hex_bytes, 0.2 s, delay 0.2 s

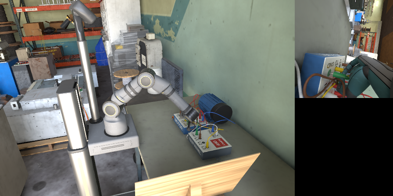R 226 677 1148, 51 67 54, -69 -5 72, 2, tips 13 28 90, 16 46 92, 6 38 53. Base. Camera 764, -2 41 91, 100 6 0

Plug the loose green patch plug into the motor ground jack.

84E7F0840800800800FF8800800800800800800800800800800800800
